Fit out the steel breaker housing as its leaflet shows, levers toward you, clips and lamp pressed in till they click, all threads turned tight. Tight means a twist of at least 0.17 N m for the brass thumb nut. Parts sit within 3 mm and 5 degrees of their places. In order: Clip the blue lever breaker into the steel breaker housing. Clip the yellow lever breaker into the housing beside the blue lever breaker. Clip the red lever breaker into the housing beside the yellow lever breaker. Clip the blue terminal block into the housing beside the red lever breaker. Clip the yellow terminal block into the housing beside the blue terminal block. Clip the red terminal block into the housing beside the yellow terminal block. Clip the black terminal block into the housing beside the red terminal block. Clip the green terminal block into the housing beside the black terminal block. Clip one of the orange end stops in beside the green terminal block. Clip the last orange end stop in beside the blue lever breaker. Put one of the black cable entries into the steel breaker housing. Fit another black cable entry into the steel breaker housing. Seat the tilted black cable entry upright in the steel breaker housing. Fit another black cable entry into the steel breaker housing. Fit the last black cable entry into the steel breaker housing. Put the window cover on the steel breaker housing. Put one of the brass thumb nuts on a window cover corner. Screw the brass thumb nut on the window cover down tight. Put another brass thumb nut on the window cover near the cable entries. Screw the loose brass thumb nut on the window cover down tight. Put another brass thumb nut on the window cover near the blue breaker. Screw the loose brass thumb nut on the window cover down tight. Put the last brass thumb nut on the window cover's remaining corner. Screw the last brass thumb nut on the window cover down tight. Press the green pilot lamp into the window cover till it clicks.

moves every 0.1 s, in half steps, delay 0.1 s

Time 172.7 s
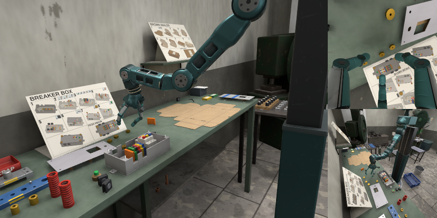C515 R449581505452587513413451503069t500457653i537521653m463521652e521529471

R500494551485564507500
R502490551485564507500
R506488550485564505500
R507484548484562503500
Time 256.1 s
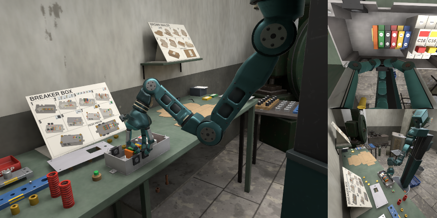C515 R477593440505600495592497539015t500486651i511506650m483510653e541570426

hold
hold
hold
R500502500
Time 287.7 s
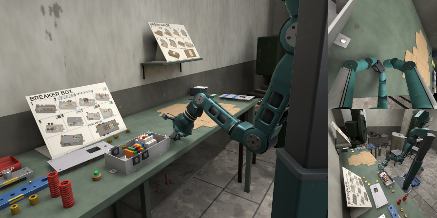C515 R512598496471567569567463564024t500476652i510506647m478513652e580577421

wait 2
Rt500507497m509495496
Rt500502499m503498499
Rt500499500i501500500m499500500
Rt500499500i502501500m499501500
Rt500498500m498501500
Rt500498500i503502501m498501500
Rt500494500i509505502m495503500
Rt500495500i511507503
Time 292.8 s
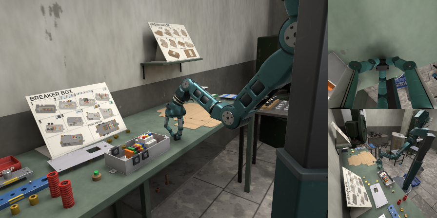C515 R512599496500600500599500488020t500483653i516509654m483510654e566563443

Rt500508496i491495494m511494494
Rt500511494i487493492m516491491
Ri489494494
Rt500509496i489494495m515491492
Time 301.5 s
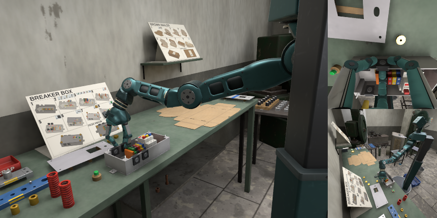C515 R453593459504600495594498535031t500476653i521512653m480512653e526539438

R501496503t500501500
R502484501
R500470500
R500462500
R500458500
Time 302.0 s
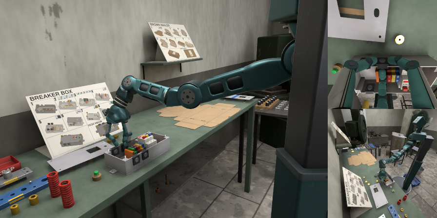C515 R453589459504600495594498535030t500477653i521512653m480512653e526538438

R500464500
R500474500
R500486500
hold
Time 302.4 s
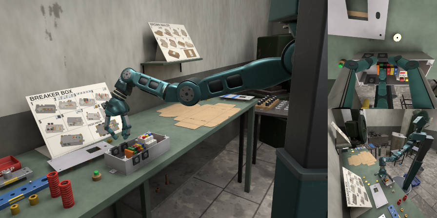C515 R453582459504600496593498535030t500477653i521512653m480512653e525536438

hold
hold
Rt500496501i503502501m496502501
Rt500474504i522513504m478513504
Rt500444499i549528499m451529499
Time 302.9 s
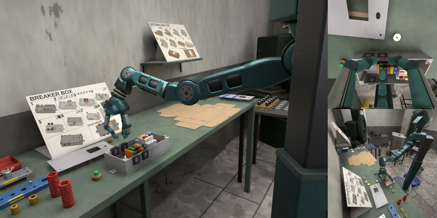C515 R453582459504600496594498535034t500474653i522513653m478513653e525536438

Rt500432488i564537487m436537487
Rt500441479i554531480m445532480
hold
Ri514508490m486508490
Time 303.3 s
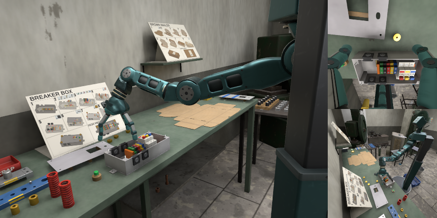C515 R453582459504600496594498535148t500401642i586550644m413550643e525536438

hold
hold
Rt500499498
hold
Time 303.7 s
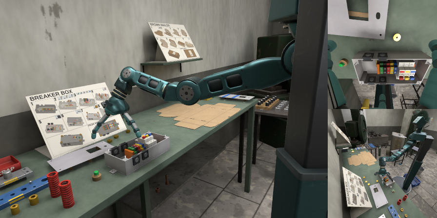C515 R453582459504600496594498535148t500392636i595555637m405555637e525536438

Rt500509507i494497503m506497503
Rt500513510i489494507m511494507
Rt500512509i489494508m511494508
Rt500510507i490494508m510494508
Rt500499500i498499501m502499501
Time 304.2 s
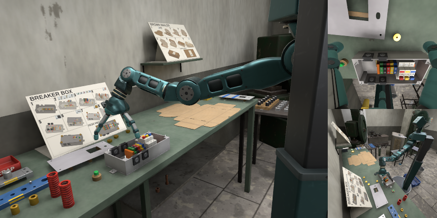C515 R453582459504600496594498535148t500404645i585549644m415549644e525536438

Rt500503501i493496503m506496503
Rt500500501i497498502m503498502
Rt500503502i498499502
Rt500502502
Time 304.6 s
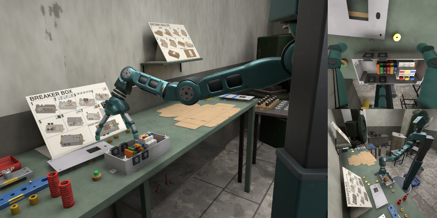C515 R453582459504600496594498535148t500407648i580546648m421546648e525536438

Rt500503501i498499501m503498501
Rt500507503i491495504m509495504
Rt500501500i499499500m501500500
Rt500503501i495497502m504498502
Rt500497499i504503499m495503498
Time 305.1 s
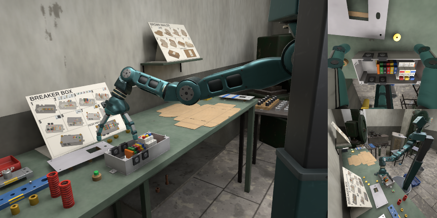C515 R453582459504600496594498535148t500411649i575544650m425543650e525536438

hold
Rt500497499
hold
hold
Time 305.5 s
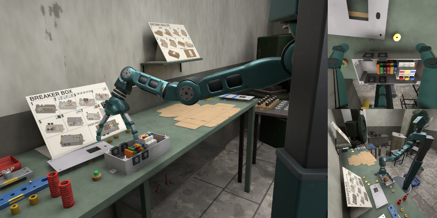C515 R453582459504600496594498535148t500409648i579546649m421545648e525536438

R502496501
R502486501e500488500
R500474500e498472499
R500460500e498458499
R501448498e498452499
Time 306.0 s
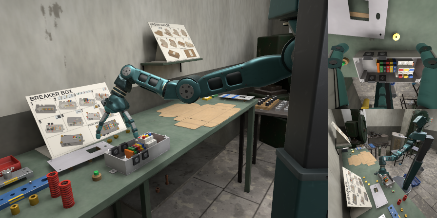C515 R453578460504600495594498535148t500409648i579546649m421545648e525531438

R500438500e497446501
R500444500e497448501
R502454501e500454500
R503456499e500454500
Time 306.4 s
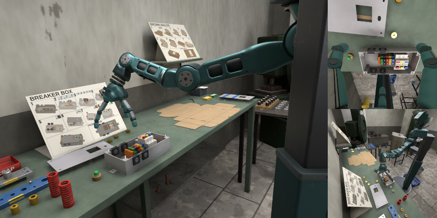C515 R453566460504600496594498535148t500409648i579546649m421545648e525520439

R502454501e500454500
R500452500e498452499
R500454500e498452499
R501454498e498452499
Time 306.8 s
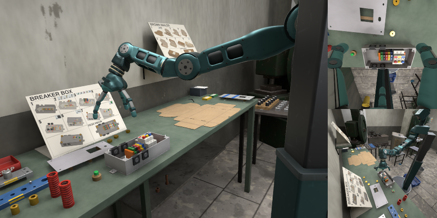C515 R453556460504600496594498535148t500409648i579546649m421545648e525511439

R500460500e500456500
R500472500e501462498
R502488501
hold
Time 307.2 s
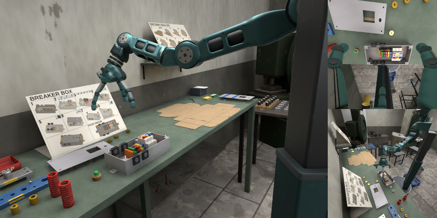C515 R453549460504600496593498535148t500409648i579546649m421545648e525503438

R500500500
hold
hold
hold
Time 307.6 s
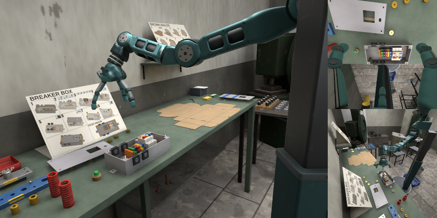C515 R453549460504600495594498535148t500409648i579546649m421545648e525503438

B499500500
B497500500
hold
hold
B499500500
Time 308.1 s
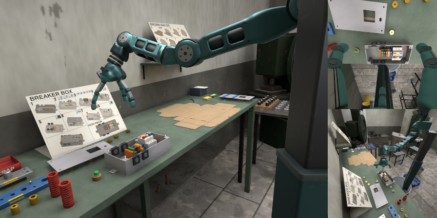C515 R453549459504600496594498535148t500409648i579546649m421545648e525503438

B498500500
B497500500
B496500500
B495500500
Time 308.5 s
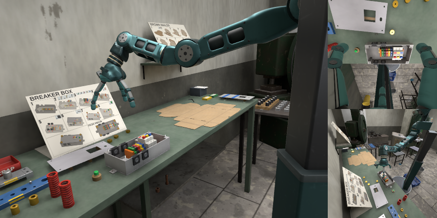C515 R453549458504600495594498535148t500409648i579546649m421545648e525503436

B494500500
B493500500
B493500500
B492500500
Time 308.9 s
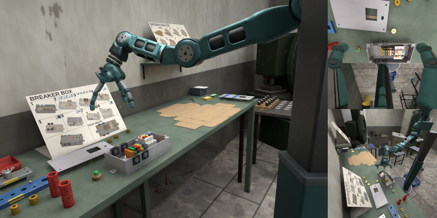C515 R453549455504600495594498535148t500409648i579546649m421545648e525503434

B491500500
B491500500
B491500500
B490500500
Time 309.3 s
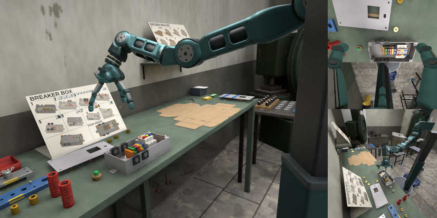C515 R453549452504600496594498535148t500409648i579546649m421545648e525503430

B489500500
B489500500
B489500500
B489500500
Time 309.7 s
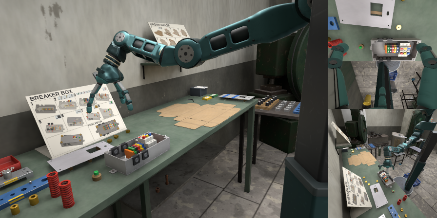C515 R453549447504600495594498535148t500409648i579546649m421545648e524503425

B489500500
B489500500
B489500500
B489500500
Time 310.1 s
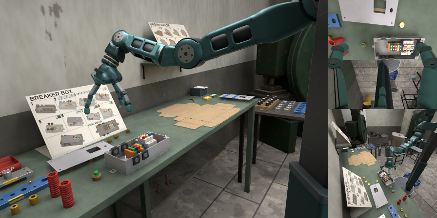C515 R452549442504600495594498535148t500409648i579546649m421545648e524503421

B489500500
B490500500
B491500500
B491500500
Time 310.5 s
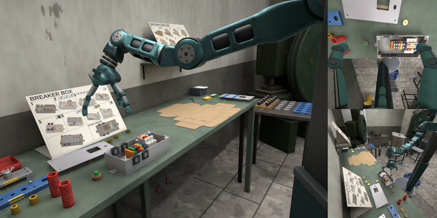C515 R452549438504600496594498535148t500409648i579546649m421545648e524503416

B491500500
B492500500
B493500500
B494500500
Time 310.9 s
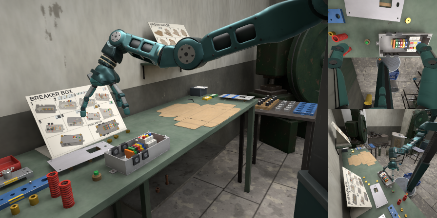C515 R452549434504600496594498535148t500409648i579546649m421545648e524503413

B495500500
B496500500
B496500500
hold
